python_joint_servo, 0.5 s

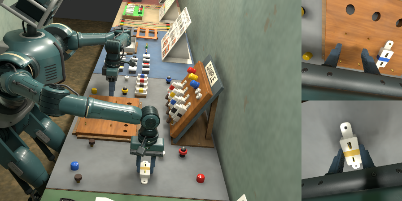R joints 101 40 -114 59 -73 80 -83, 588 -352 819, 0 1 -100, -99 -14 0, 35. L joints 92 28 -79 116 97 -100 97, 360 61 893, 0 0 -100, 14 -99 0, 48. Torso joints 256. Base. Camera 696 -1318 1595, -10 88 -46, 98 15 8
right.servo_j([1.766, 0.698, -1.991, 1.022, -1.280, 1.398, -1.440])
right.gripper.move(0.035)
left.servo_j([1.609, 0.486, -1.378, 2.018, 1.693, -1.743, 1.685])
left.gripper.move(0.048)
torso.move(0.256)
base.move(0.000, 0.000, 0.000)

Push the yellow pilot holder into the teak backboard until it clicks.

right.servo_j([1.762, 0.698, -1.991, 1.022, -1.281, 1.394, -1.440])
right.gripper.move(0.000)
left.servo_j([1.550, 0.870, -1.354, 2.106, 1.663, -1.753, 1.382])
torso.move(0.258)
